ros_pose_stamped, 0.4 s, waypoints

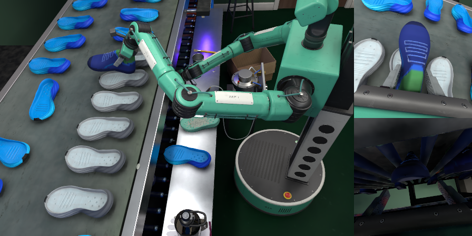R 789 -66 739, 83 24 -50, -28 96 0, 110. L 850 233 1168, 67 14 -72, 29 -95 9, 54. Base. Camera 151 981 1920, 32 -53 -78, -92 -38 -11
right_pose: {position: {x: 0.7893, y: -0.0657, z: 0.7392}, orientation: {x: -0.123, y: 0.857, z: 0.071, w: 0.495}}
right_gripper: {position: 0.1100}
left_pose: {position: {x: 0.8499, y: 0.2332, z: 1.1683}, orientation: {x: -0.916, y: -0.155, z: -0.371, w: 0.014}}
left_gripper: {position: 0.0535}
base: {forward: 0.0000, left: 0.0000, turn_left: 0.000}

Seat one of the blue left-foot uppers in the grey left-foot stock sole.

right_pose: {position: {x: 0.8402, y: -0.0507, z: 0.6982}, orientation: {x: -0.127, y: 0.909, z: 0.057, w: 0.392}}
left_pose: {position: {x: 0.8250, y: 0.2356, z: 1.1435}, orientation: {x: -0.918, y: -0.126, z: -0.373, w: 0.047}}
left_gripper: {position: 0.0436}
base: {forward: -0.0001, left: 0.0000, turn_left: 0.000}
